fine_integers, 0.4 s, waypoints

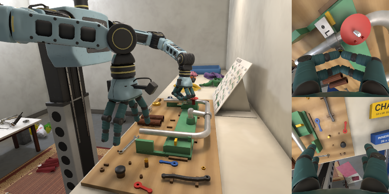R 397 -377 164, -1 0 -100, -26 -96 0, 112, tips 19 -66 131, 19 66 131, -19 66 131, -19 -66 131. L 478 153 75, -6 -10 -99, 84 -54 0, 0, tips 19 8 109, 19 -8 109, -19 -5 108, -19 6 107. Base. Camera 585 -776 364, -31 91 -26, 95 30 -6
39696,-37651,16434,-31127,4174,107,11170,1858,-6593,13112,1857,6586,13115,-1857,6575,13119,-1857,-6575,13119,47822,15338,7520,27049,14727,-1616,28,1858,824,10908,1857,-824,10920,-1857,-532,10771,-1857,600,10746,0,0,0

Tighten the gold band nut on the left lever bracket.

39714,-37633,16436,-31124,4172,121,11170,1859,-6583,13117,1857,6567,13123,-1857,6567,13123,-1857,-6567,13123,47044,17200,7482,31379,-1919,-1912,22,1858,298,10477,1857,39,10279,-1857,39,10327,-1857,102,10317,8,1,0
